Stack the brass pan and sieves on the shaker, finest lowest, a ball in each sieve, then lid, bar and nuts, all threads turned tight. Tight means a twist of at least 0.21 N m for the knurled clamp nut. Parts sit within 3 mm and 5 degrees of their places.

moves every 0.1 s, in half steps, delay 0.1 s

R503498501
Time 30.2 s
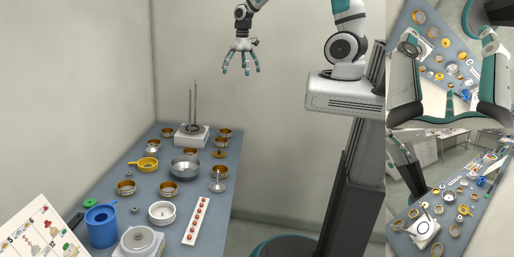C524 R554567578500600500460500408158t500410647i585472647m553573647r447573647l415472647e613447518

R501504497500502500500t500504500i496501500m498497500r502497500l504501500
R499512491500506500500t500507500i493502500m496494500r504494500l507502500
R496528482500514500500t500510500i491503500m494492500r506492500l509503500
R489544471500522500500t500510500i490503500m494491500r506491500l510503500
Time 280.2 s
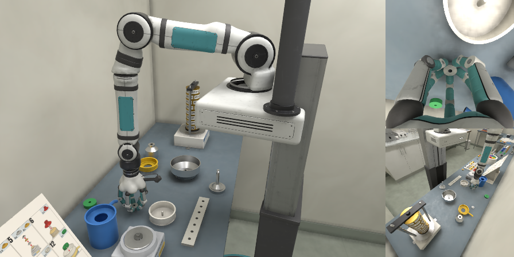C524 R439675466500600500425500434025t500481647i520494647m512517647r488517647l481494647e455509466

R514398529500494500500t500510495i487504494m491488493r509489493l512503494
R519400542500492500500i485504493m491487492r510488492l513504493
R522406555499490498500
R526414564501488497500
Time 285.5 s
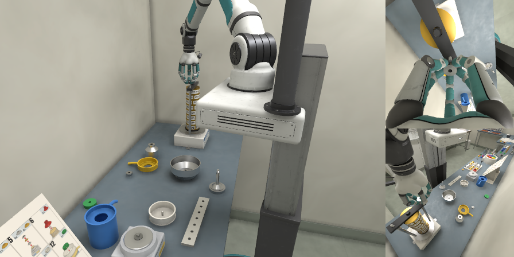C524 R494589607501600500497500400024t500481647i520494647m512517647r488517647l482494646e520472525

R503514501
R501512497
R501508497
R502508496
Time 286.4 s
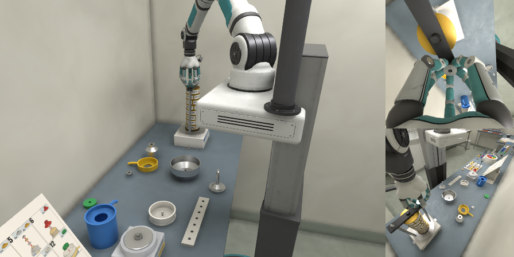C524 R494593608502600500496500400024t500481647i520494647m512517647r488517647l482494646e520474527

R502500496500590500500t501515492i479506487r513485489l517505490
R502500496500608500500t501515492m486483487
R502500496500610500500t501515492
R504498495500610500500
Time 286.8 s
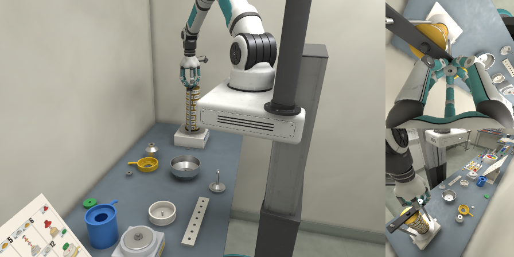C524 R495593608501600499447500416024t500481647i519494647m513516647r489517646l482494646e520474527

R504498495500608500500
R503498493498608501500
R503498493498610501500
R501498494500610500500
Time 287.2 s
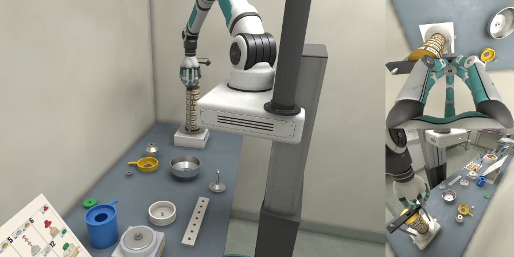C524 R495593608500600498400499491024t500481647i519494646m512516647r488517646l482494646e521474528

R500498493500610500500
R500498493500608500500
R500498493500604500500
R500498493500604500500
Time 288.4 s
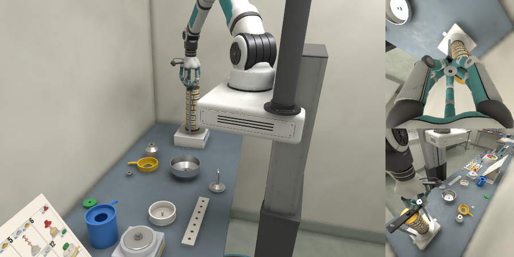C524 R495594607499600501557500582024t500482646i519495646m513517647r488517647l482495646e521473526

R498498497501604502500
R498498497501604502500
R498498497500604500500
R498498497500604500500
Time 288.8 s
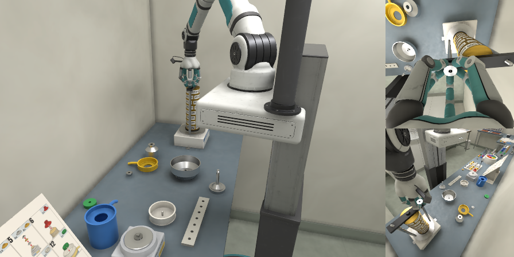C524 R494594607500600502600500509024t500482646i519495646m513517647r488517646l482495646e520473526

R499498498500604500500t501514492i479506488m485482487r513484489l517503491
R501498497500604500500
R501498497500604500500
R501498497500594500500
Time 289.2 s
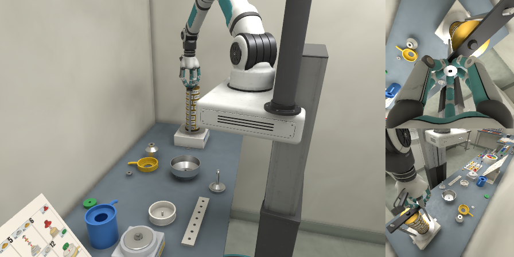C524 R494594608501600501578500437024t500481646i519495647m513517647r489517646l482494646e520474527

R501498497500556500500t501514492r512484489
R500498496500520500500
Rt501514492
Rt501514492
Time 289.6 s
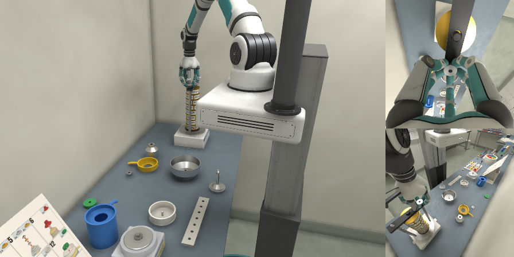C524 R494594608502600500551499414024t500481646i519495647m513517647r488517646l482494646e520474527

Rt501510495i485504492m489487492r509489493l512503494
R500498496500496500500t500503498i495501498m497496498r503497498l504501498
R500498496500492500500t500499500i501500500m500501500r500501500l499500500
R501498497501490502500m500501500
R501498497500482504500m500501500r499501500l499500500
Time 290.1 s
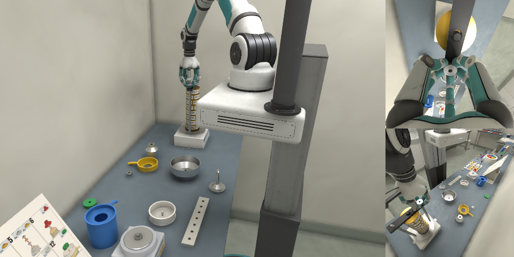C524 R494594608502600500553499415026t500480647i521494647m513517647r488517647l481494646e520474527

R501498497499448503500t500499500i500500499l499500500
R501498497498414501500t500497499i502498499m502502499r498503499l497499499
R501498497500400500500t500495499i503498499m503503499l496499499
R501498497500398500500t500497500m503502499r499502500l497499500
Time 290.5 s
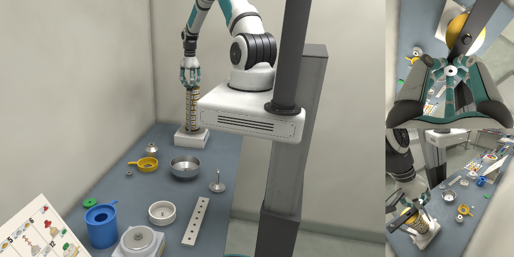C524 R494594608500600500585500448031t500478646i523494646m514520647r487519646l480493646e520474527

R502496496500398500500m501501500
R503496498500398500500t500499501i500499501l499500501
R502498499501398502500m499499500
R501498497500396500500r499500500l499500500
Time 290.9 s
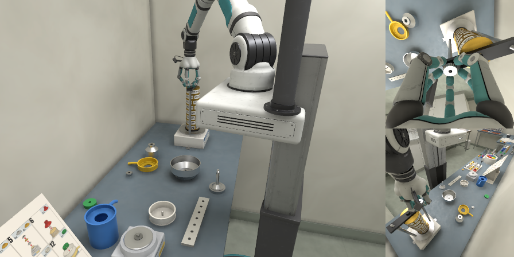C524 R494594608500600500598500521035t500475647i525492647m516521647r486521646l477492646e520474527

R501498497500396500500i499500500
R501496497500398500500
R502498496500398500500
R502498496500398500500
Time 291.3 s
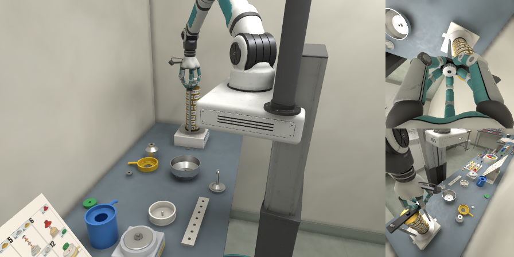C524 R494594608500600500556500583035t500475647i524492647m515521647r485521646l476492646e520474527

R501498497500398500500
R501498497500398500500
R501498497500396500500
R501498497500396500500
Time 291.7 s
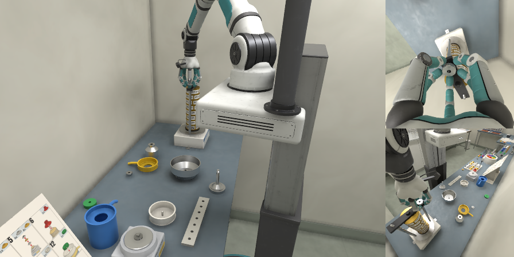C524 R494594608500600500492500600035t500475647i524492647m515520647r485521646l476492646e520474527

R501496497500398500500
R501496497500398500500
R501498497500398500500
R502498496500398500500
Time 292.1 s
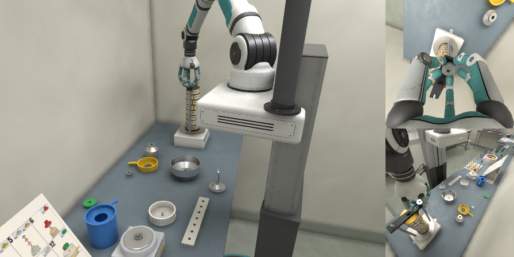C524 R494594608500600500425500566035t500475647i524492647m515520647r485521646l476492646e520474527

R503498498500398500500
R502498499500398500500
R501498497500398500500
R501498497500396500500
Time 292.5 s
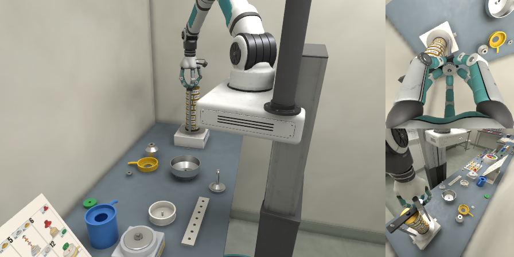C524 R494594608500600499401500487035t500475647i524492647m515520647r485521646l476492646e520474527

R501498497501396502500
R501498497501398502500
R502496496500398500500
R502496496502398499500
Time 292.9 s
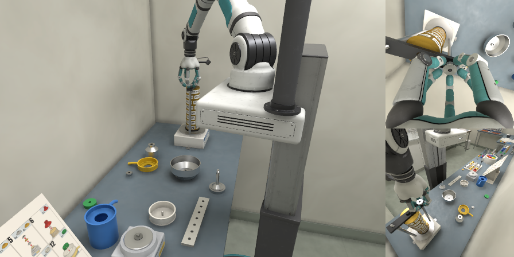C524 R494594608500600500431500428035t500475647i524492647m515520647r485521646l476492646e520474527

R501498497500398500500
R501498497500408500500
R501498497500444500500
hold
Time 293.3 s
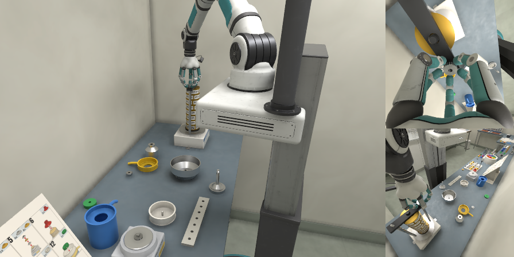C524 R494594608500600500497500400035t500475647i524492647m515520647r485521646l476492646e520474527

hold
Rt500501500i499500500
R503496498501502502500t500504500i495501500m498497500r502497500l503501501
R505496497501506502500t500505500i494502500m497496500r503496500l504501501
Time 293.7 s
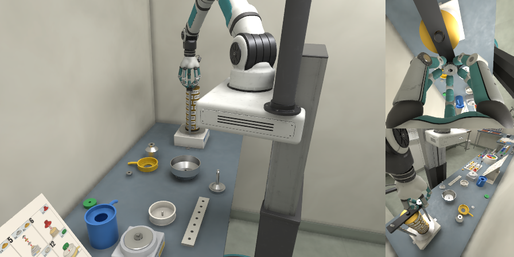C524 R494594608500600500505500400035t500475647i524492647m515520647r485521646l476492646e520474527

R504496495500512500500t500506500m497496500l504501500
R502496496500524500500t500506500m497496500r503496500l506502500
R501498494500554500500t500500499i499501499m497496500r502498500l506502499
R501498494500586500500t500502498i497501498m499499499r501499499l502500499
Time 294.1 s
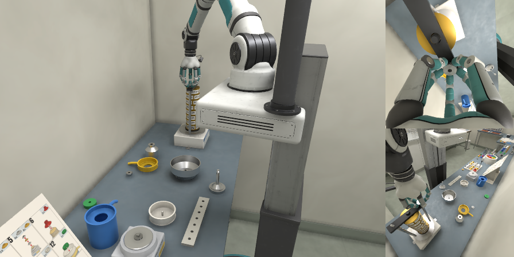C524 R495593608500600500483500401027t500479648i520493648m513517648r487518647l480494648e521473527

R501498494500602500500t500508496i490504495m495493496r505493496l508502496
R502498496500604500500t500514494i483506491m490488492r509487492l515505491
R502498496500604500500t500518492i479507488m487484489r512483489l520507488
R501498497500604500500m487484489l520506488
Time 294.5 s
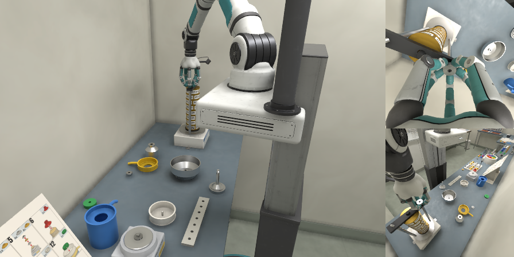C524 R495594608500600500426500433025t500480647i519494647m512516647r488517647l480494647e521473527

R500496496500604500500t500516492l520505488
R500496496500604500500r512483489
R501498497500604500500i481506489l520504488
R501498497500604500500
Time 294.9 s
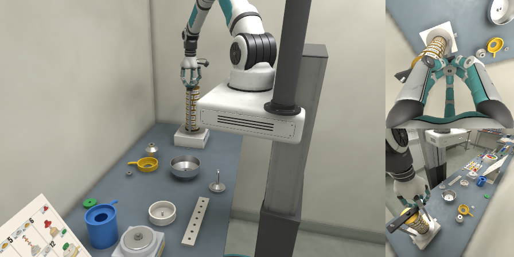C524 R495594607500600500400500504024t500480647i518494647m512515647r488517647l481495646e520473527

R501496497500604500500
R501496497500604500500
R501498497500606500500
R501498497501606502500
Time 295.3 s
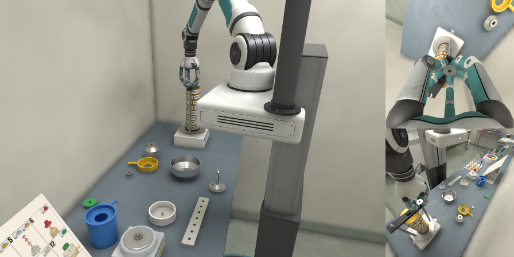C524 R495594607500600500439500579024t500480647i518494647m512516647r488517646l481495646e520474527

R502496496501604502500
R502496496500604500500i481505489m486485488l520503488
R501498497500604500500
R502496496500604500500
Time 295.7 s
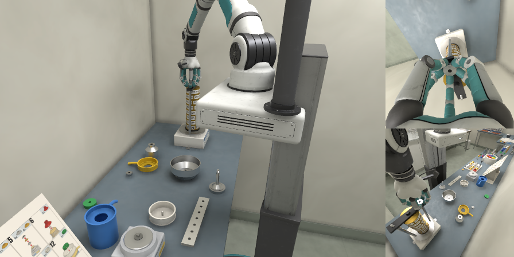C524 R495594608500600500512500599024t500481647i518494647m512516647r488517646l481494646e520474527

R502496496500604500500
R502498496500604500500
R502496496500604500500
R502496496500604500500
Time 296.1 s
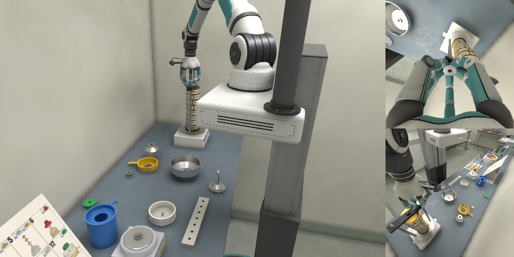C524 R495594608500600500578500562024t500481647i519495647m512516647r488516646l481494646e520474527

R502498496500604500500i480504489r512484488l519505489
R502496496500604500500
R502496496500606500500
R502498496500606500500
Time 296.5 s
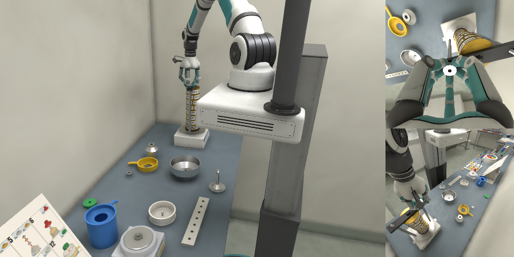C524 R495594608500600500599500489024t500480647i519494647m512516646r488516646l481494646e521474527

R501496494500604500500
R501496494500604500500
R501496494500604500500
R501496494499576498500
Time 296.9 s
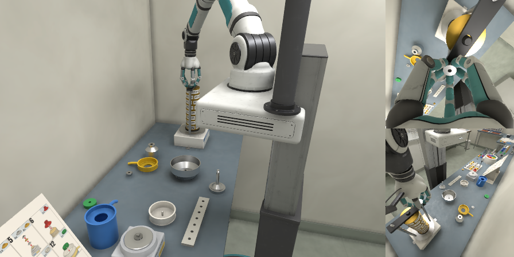C524 R495594608500600500570500429024t500480647i519494647m512516646r488516646l481494646e521473527

R501496494499536498500
hold
hold
R501496494500498500500t500515492i481504490m487486489r512486490l518504490
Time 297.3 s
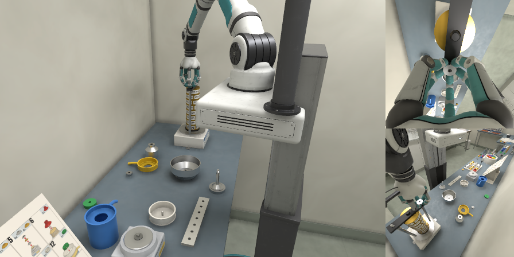C524 R495594608500600500550500413024t500480647i519494647m512516646r488516646l481494646e520473527

R501496494500494500500t500508497i491502496m494493496r506493496l509502496
R501496494500492500500t500499500i499500500m500499500r500499500l500501500
R502496496500492500500i501500500m500501500r499500500l499500500
R502496496498484501500r499501499
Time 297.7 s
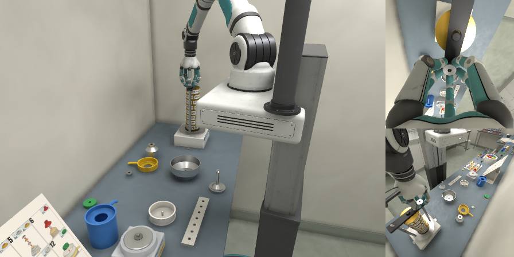C524 R495594607500600500553500415027t500478648i520493648m513516647r487517647l480493647e520473527

R501498497498450501500t500500499i500500499m500501499r500501499l500500499
R501498497500416500500t500499499i501499499m501501499r500502499l499500499
R500498496500398500500t500495499i504498499m504504500r498504500l496499499
R500498496500396500500i504498499m504504500l495499500
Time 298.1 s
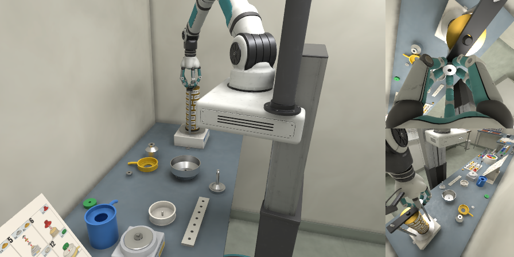C524 R495594607500600500589500454030t500476647i522493647m514518646r487519646l478492646e520474527

R501498497501396502500t500497499m502503500l497499500
R502496499501396502500t500500499i501499500m500501500r500500501l499500501
R503496498500394500500t500501500
R501498497500394500500i499500500
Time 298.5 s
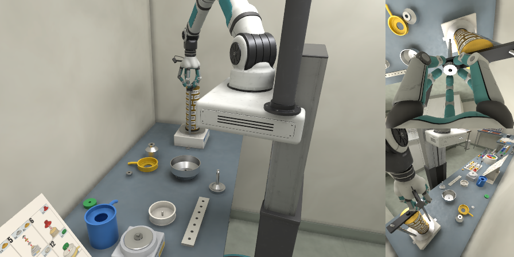C524 R495593607500600500595500530036t500474646i525492646m515521646r485521647l475492647e521473527

R501498497500396500500
R501498497500396500500
R501498497500396500500
R501498497500396500500
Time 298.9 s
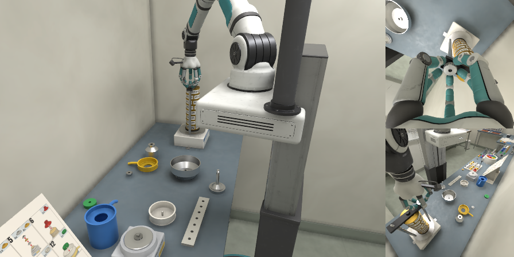C524 R495594607500600500555500583035t500474647i524492646m515521646r485520647l476492647e520474527

R501496497500396500500
R502496496500396500500
R502498496500396500500
R502498499500394500500
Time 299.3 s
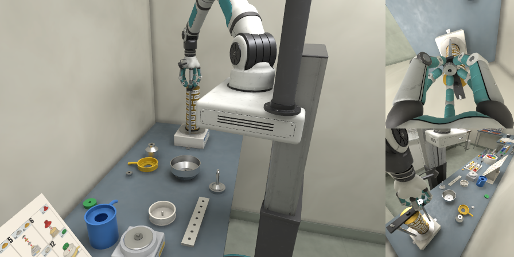C524 R495594607500600500471500596035t500474647i524492646m515521646r485520647l476492647e520473527

R502498499500394500500
R501498497500396500500
R501498497500396500500
R501498497501396502500
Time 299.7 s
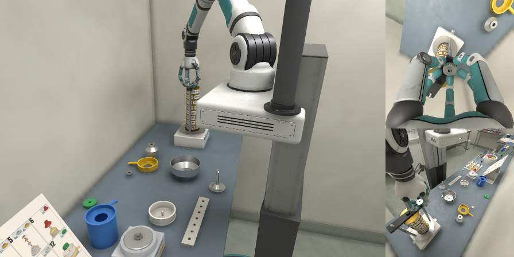C524 R495594607500600500417501556035t500474647i524492646m515521646r485520647l476492647e520474527

R502498496500396500500
R502496496500396500500
R501496497500396500500
R501498497500396500500
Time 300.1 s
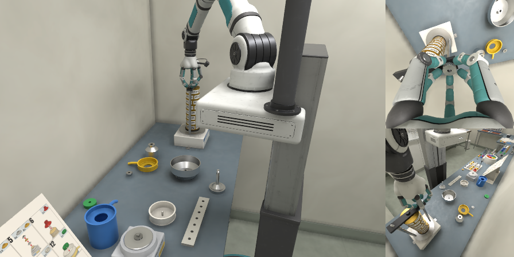C524 R495594607500600500402500482035t500474647i524492646m515521646r485520647l476492647e520474527

R501498497500394500500
R501498497500394500500
R501498497501396502500
R502498496501396502500
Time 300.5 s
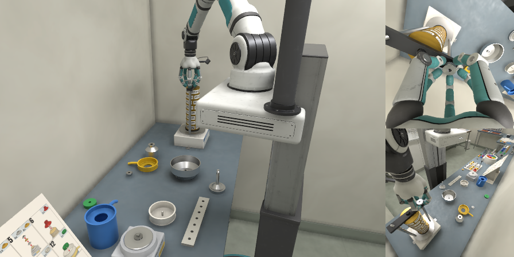C524 R494594607500600500452500413035t500474647i524492646m515521646r485520647l476492647e520474527

R502496496500396500500
R501496497500422500500
R501498497500464500500
hold
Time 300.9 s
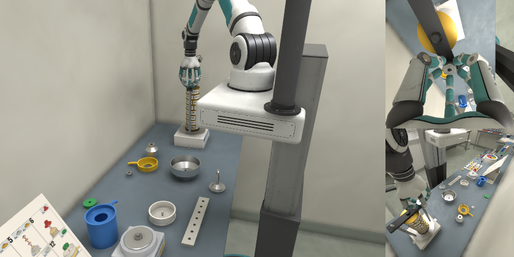C524 R495594607500600500504500400035t500474647i524492646m515521646r485520647l476492647e520474527

hold
Rt500501500r500499500l501501500
R501498497500504500500t500504500i497501500m498497500r502496500l505502500
R501500497500508500500t500505500i496502501r503496500l506502500
R501500497502512499500t500505500i496502500m497496500r504496500l506502499
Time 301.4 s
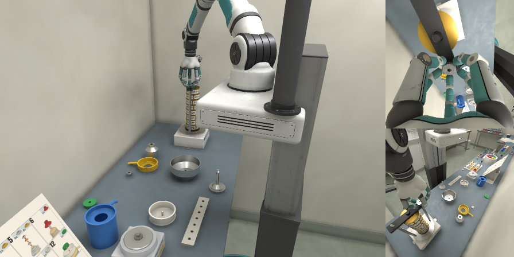C524 R495594607500600499502499400032t500476647i523492646m515520646r486518647l478493647e520474527

R501498497502522499500t500501500i495502500m497496500r504495500l506502499
R502498496500554500500i494502499m497496500r501499499l501500499
R502498496501586502500t500504498i495502498m498498498r502496497l505501498
R503500498501602502500t500510495i489504493m494492494r507490493l512503493
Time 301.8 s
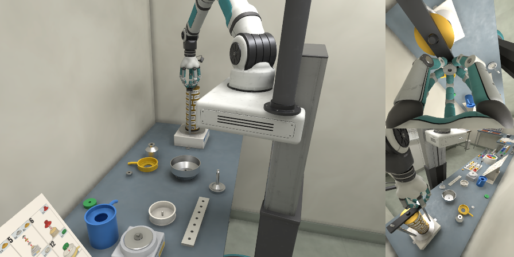C524 R495594607500600500473500404027t500477647i520493648m513517647r488517648l480494647e520473527

R501498497500604500500t500515492i483507489m490487490r511484489l520505488
R501498497500604500500t500515492i482507489m489485490r513482488l522505487
R502496496500604500500t500514493m488486490r512482488
R502496496500604500500l521504489
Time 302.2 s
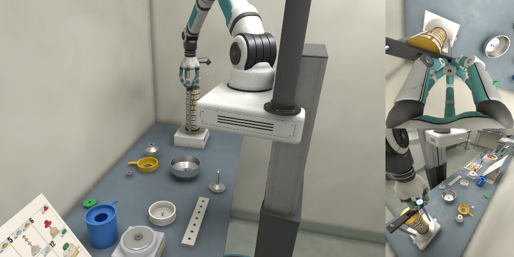C524 R495594608500600500413500450024t500480646i519493646m513515645r489516646l481495646e520474527

R502496496500604500500m488487491l521503489
R502496496500604500500
R502496496500604500500
R502496496500604500500
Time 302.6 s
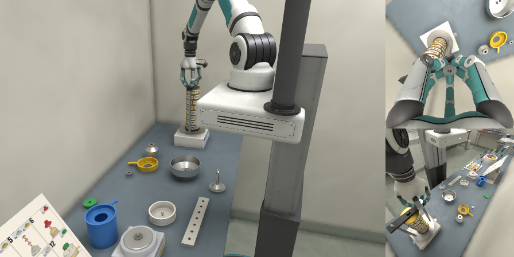C524 R495594608500600500403500525024t500480646i519493646m513516646r489516646l481495646e520474527

R502496496500604500500i483507490m487487490r511482489
R502496496500604500500
R502496496500604500500
R502496496500604500500
